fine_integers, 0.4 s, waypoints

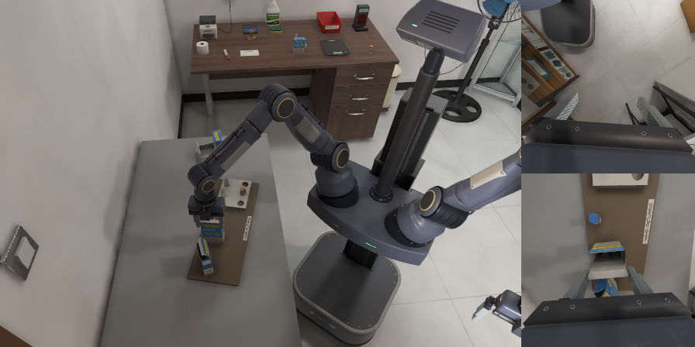R 493 -405 954, 3 1 -100, -53 85 0, 69. L 376 422 1088, 0 0 -100, 0 100 0, 110. Base. Camera 936 131 1930, -55 -40 -73, -59 81 0
49336,-40479,95367,-8623,29918,100,6858,37646,42174,108822,-2,-31400,0,11000,0,0,0

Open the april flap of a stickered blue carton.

49853,-40134,95018,-9367,32576,-1264,6445,37638,42161,108836,-1,-31407,6,11000,2,7,-2
